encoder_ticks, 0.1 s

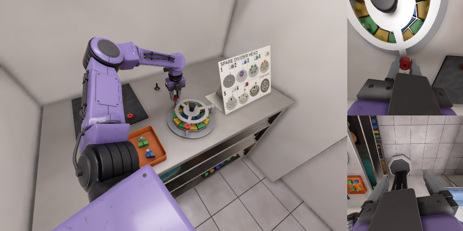R joints 151 45 65 107 -3 -123 99, 388 -170 385, 0 0 -100, 0 -100 0, 94. L joints 143 59 8 80 -36 -76 -89, 489 548 94, 0 1 -100, -97 26 0, 29. Torso joints 735. Base. Head 52 48. Camera 99 62 629, 41 53 -74, 79 -62 0
3763,2560,2793,3268,2019,650,3175,94,3673,2725,2135,2959,1634,1182,1036,29,735,0,0,2048,2639,2594

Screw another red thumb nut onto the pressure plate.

3763,2558,2793,3267,2018,650,3176,94,3665,2748,2162,2959,1609,1166,898,0,735,0,0,2048,2638,2594
